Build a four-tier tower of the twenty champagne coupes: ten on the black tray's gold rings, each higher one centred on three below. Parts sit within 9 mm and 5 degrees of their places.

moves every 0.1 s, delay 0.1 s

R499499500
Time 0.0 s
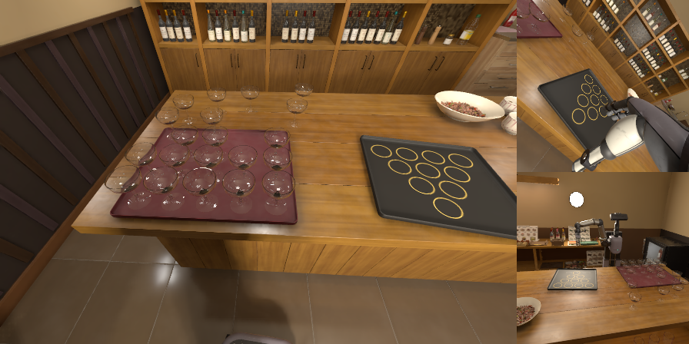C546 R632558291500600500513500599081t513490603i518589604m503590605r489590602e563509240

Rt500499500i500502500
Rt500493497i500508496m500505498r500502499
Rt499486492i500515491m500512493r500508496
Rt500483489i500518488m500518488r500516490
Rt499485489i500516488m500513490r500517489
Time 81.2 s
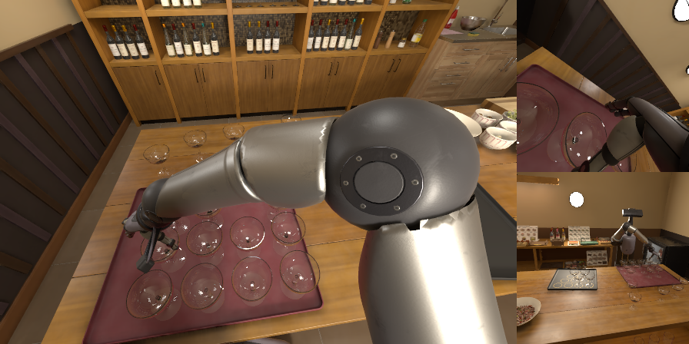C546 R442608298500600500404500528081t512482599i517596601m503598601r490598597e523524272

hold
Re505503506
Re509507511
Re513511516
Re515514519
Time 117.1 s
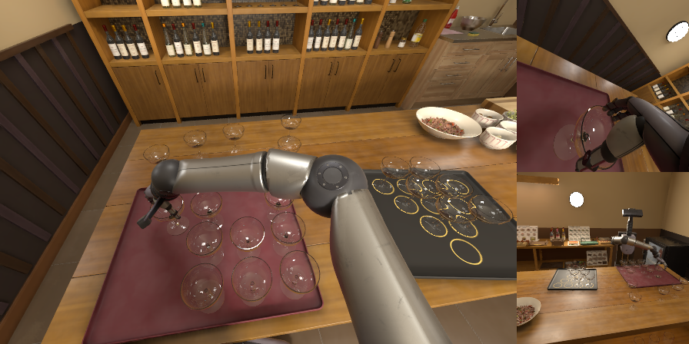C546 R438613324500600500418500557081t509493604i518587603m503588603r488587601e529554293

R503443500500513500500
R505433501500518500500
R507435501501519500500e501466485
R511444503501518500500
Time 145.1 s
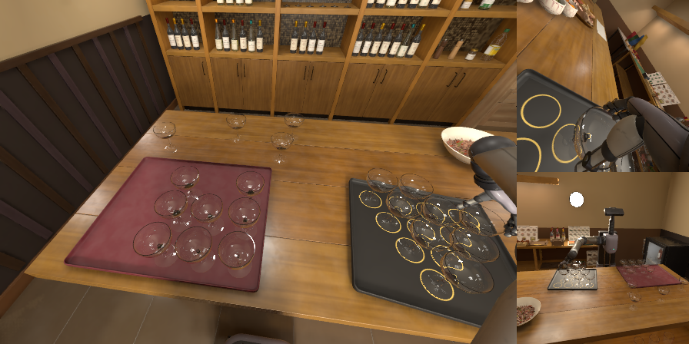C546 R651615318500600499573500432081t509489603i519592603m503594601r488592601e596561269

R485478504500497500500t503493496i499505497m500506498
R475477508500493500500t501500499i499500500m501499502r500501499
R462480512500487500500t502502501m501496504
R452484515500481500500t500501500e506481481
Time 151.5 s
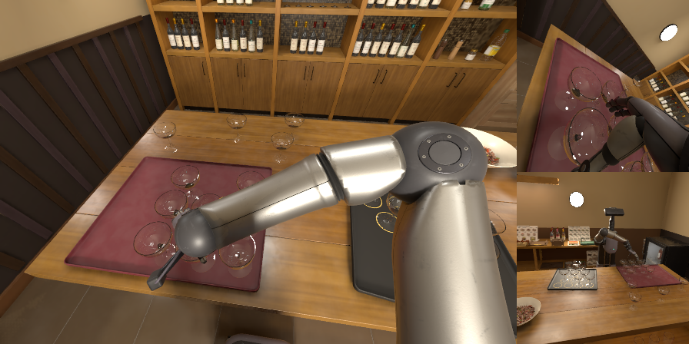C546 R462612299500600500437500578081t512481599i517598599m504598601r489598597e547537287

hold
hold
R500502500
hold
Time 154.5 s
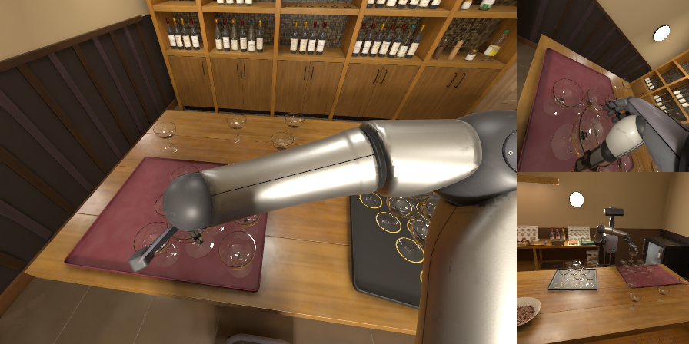C546 R466589300500600500440500580081t510493604i518589603m503588603r488584602e555529280

R541481509500513500500e534496484
R555491512500517500500e543500481
R565496514500520500500e549503478
R572498516500522500500e551507475
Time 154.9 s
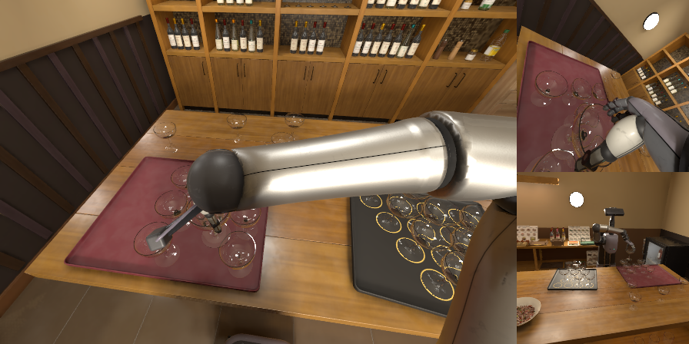C546 R481584304499600500454500589081t510493604i518589603m503588603r488584602e567529274

R574499517500522499500e551510473
R574500517500523499500e549513471
R574500517500523499500e546516469
R573500516500523499500e543518469
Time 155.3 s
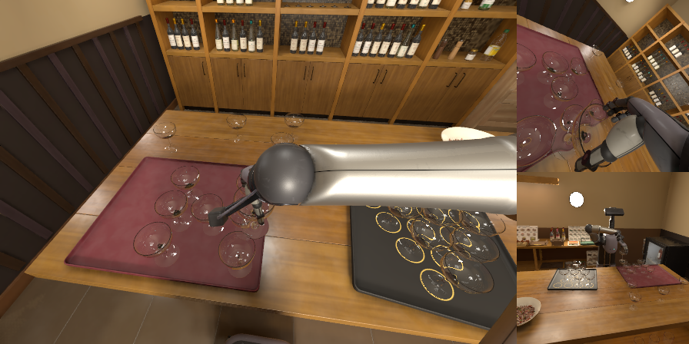C546 R505584309500600500477500597081t510493604i518589603m503588603r488584602e583532265

R573499516500523500500
R573499517500523499500
R574499517500523499500
R574499517500523499500
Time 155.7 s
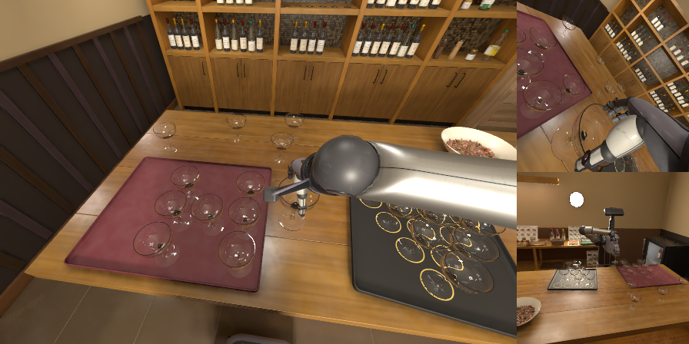C546 R525584314499600500498500600081t510493604i518589603m503588603r488584602e593537258

R573499517500523499500e526525474
R573499517500523500500
R573499518500523499500
R574500518500523499500
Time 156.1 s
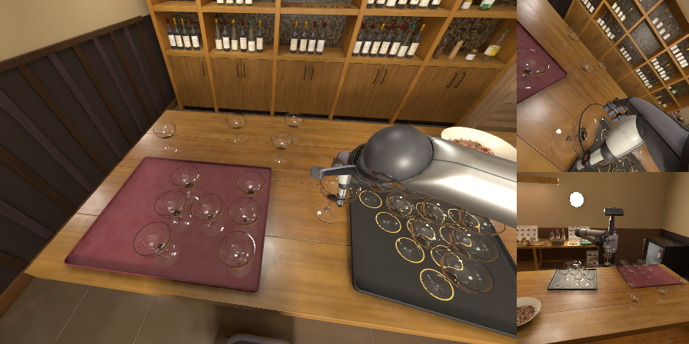C546 R551584320499600500526500597081t510493604i518589603m503588603r488584602e603547247

R574499517500523499500
R574499517500523499500
R574499517500523499500
R574499517500523499500e505511496
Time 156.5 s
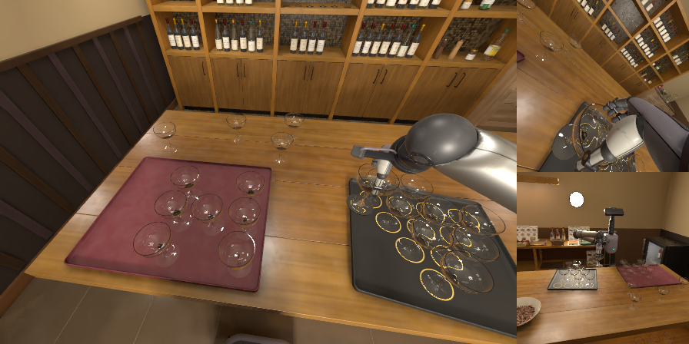C546 R572584325499600500546500589081t510493604i518589603m503588603r488584602e605550243

R574499517500523499500e503509500
R573499517500523499500
R573499517500523499500
R573498518500523499500
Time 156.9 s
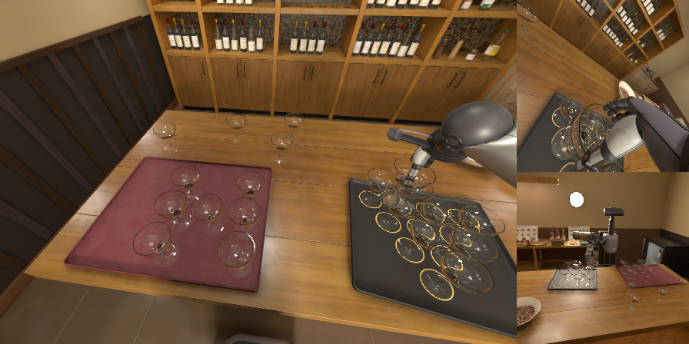C546 R598584331499600500569501572081t510493604i518589603m503588603r488584602e606553243

R573498518500523499500
R574498518500523499500
R573499518501523499500
R572499517501522499500e487497533
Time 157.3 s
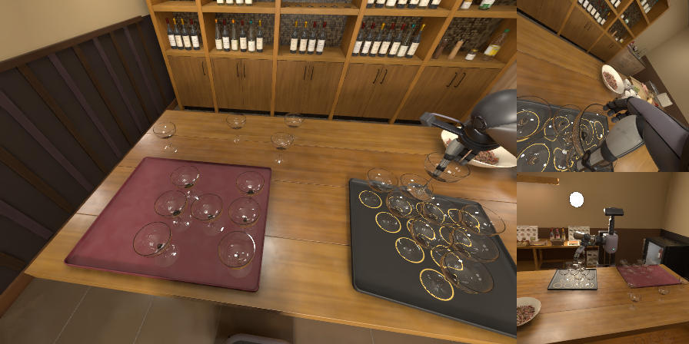C546 R619584336499600499583501555081t510493604i518589603m503588603r488584602e605552247

R568500516501521499500e484500538
R557506514501518499500
R543514511501514498500
R528529508500509498500
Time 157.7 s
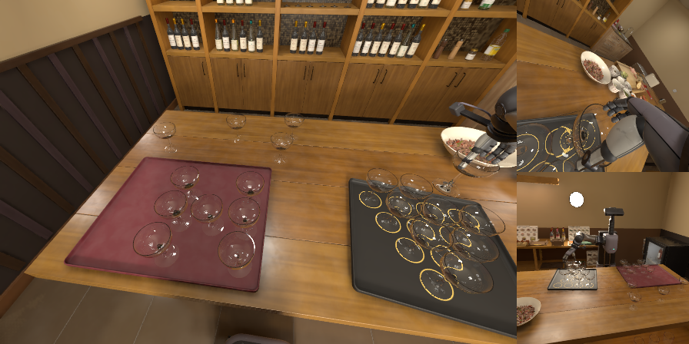C546 R640586340499600500593501536081t510493604i518589603m503588603r488584602e600551257

R517540505500506499500
R509543503
R505537501501502499500
R502524500
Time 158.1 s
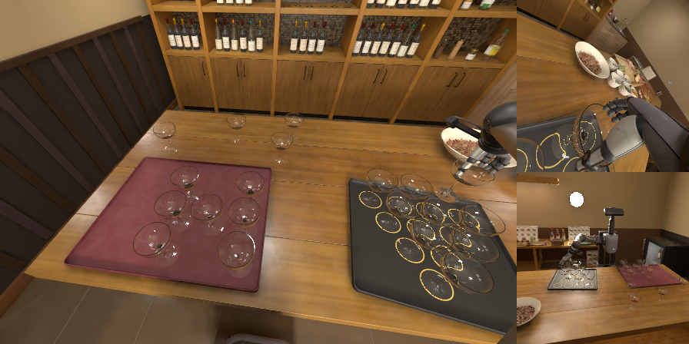C546 R646599342499600499596501529081t510493604i518589603m503588603r488584602e599557263

hold
hold
hold
hold
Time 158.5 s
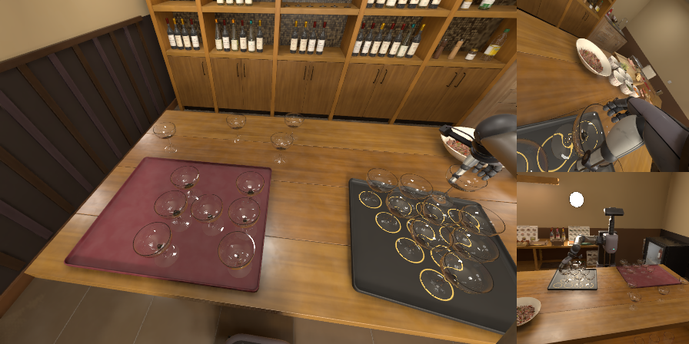C546 R647602342500600500596500529081t510493604i518589603m503588603r488584602e599558263

hold
hold
R497498499
R497497498
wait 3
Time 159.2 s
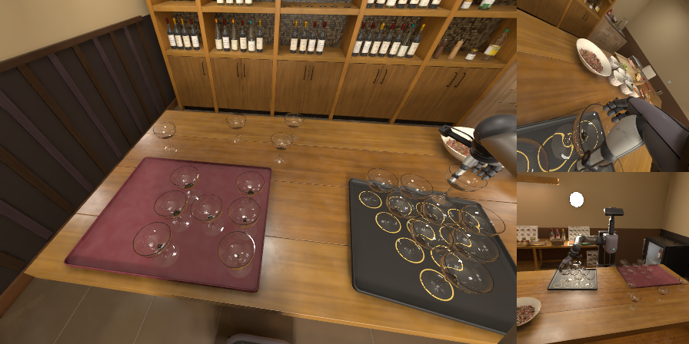C546 R646602342500600500596500529081t510493604i518589603m503588603r488584602e599557263

hold
R496506498500500498500
R494514497500500497500
R494521496
R494524496500500498500e506511495
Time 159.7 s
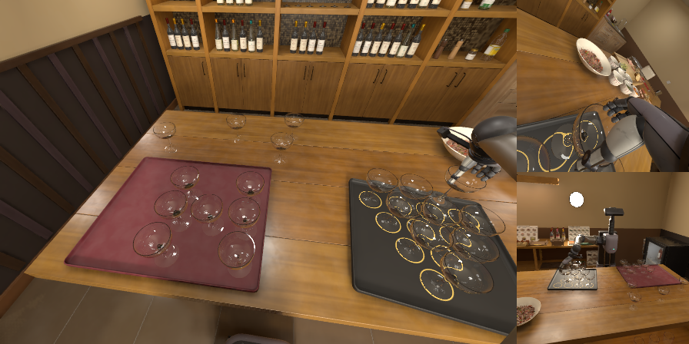C546 R646604342502600500596498529081t510493604i518589603m503588603r488584602e600558262

R495524496
R494523496
R495518496
R496515496
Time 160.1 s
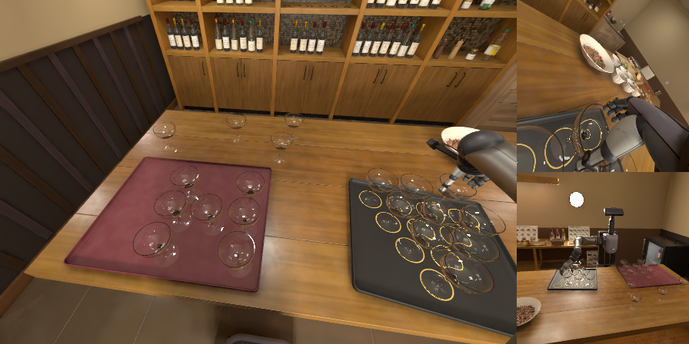C546 R644611341503600500596497529081t510493604i518589603m503588603r488584602e601560260

R496509497
R497506498
hold
hold
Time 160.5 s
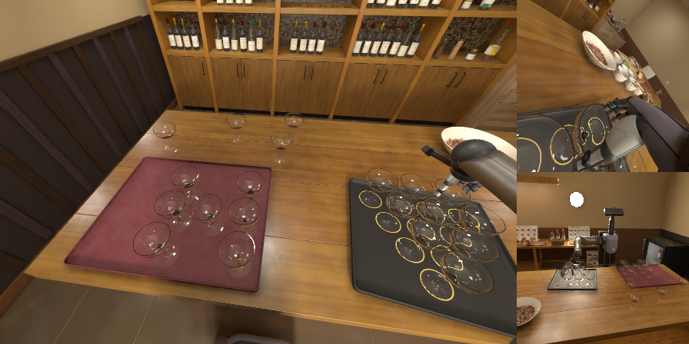C546 R644616340503600500596497529081t510493604i518589603m503588603r488584602e602562260

hold
Rt501508502i500497501m500497501r500497501
R499499499t500503500i500499500m500499500r500499500
R500498499t500499500i500501500m500501500r500501500
Rt499498500i500502499m500502499r500502500
R501496500t499497500i500504498m500504498r500504500
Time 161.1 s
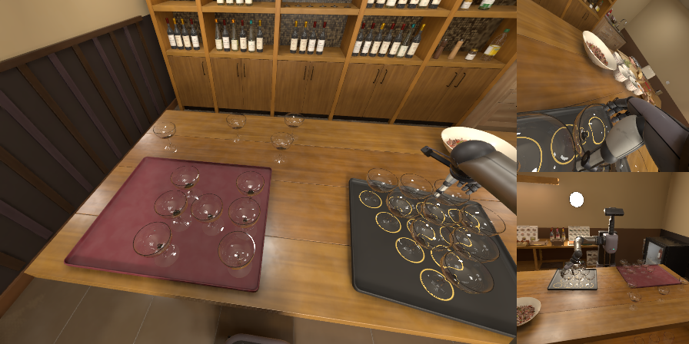C546 R644616340503600500596497529081t511490603i519590602m503590603r488585602e602562260

R500495500t500498499i500504497m500504497r500504500
R500490500t500498499i500502498m500502498
R499485500i500498501m500498501
R499480500i500495503m500496502
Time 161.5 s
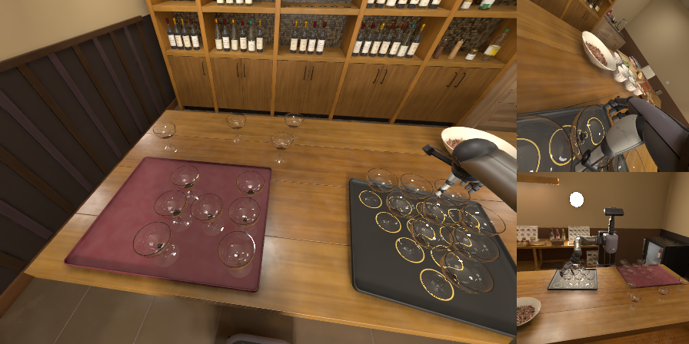C546 R644614340503600500596497529081t510488602i519593600m503593600r488589602e602561260

R499479500t501496498i500497503m500499502r501506498
R499484499t502495497i499501501m500502501r501507497
Ri499504499m500504500
Rm500504500
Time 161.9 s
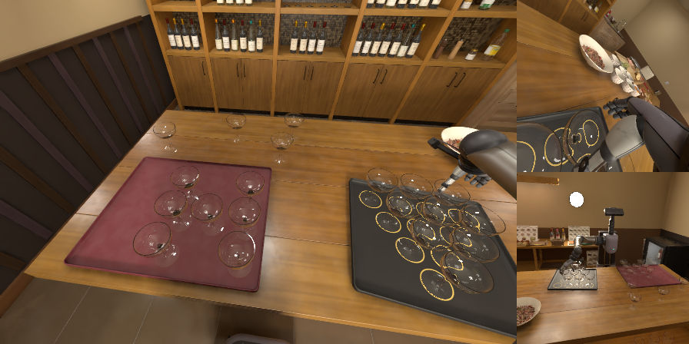C546 R644609340503600500596497529081t512484600i518592602m503593602r489595599e602559259

Rt501499500i500503499
Ri500502499
hold
R499497500t500498499i500502498m501503498r500502499
R499493500
R499485500i500502499
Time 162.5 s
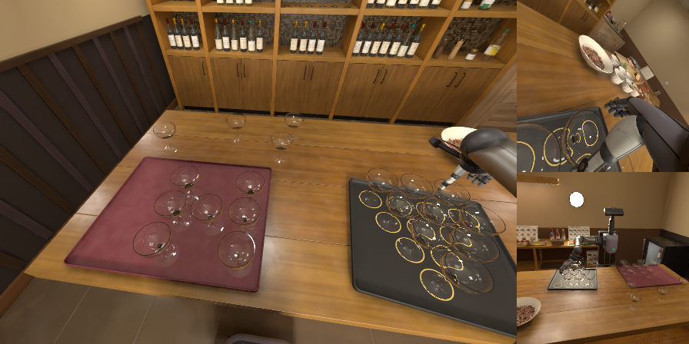C546 R644608340503600500596497529081t513483600i518595600m503596602r489597598e602559259

R498477499500500502500
R498473499
R499475499500500503500
R499481499
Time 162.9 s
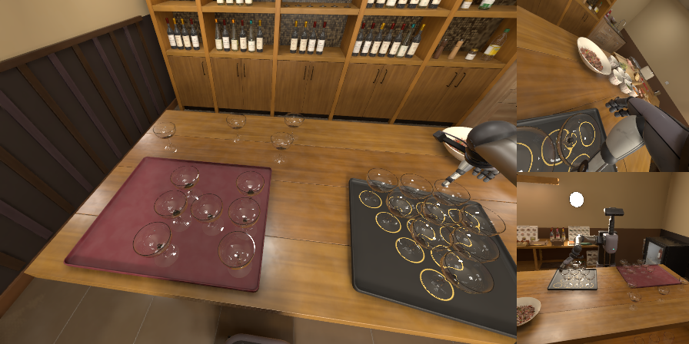C546 R644603340502600500596498529081t513481599i518597600m504598600r489598598e601557259

hold
hold
hold
hold
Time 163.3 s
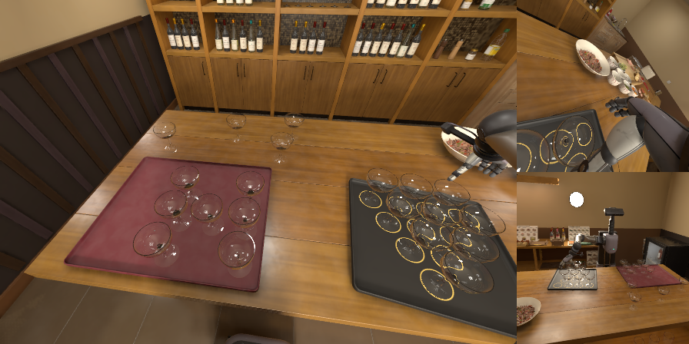C546 R644599340500600500596500529081t513481599i518597600m504598600r489598598e600556260

B500500501
B501503508
B504507520
R498498500500500500500 B507513536
B509517550
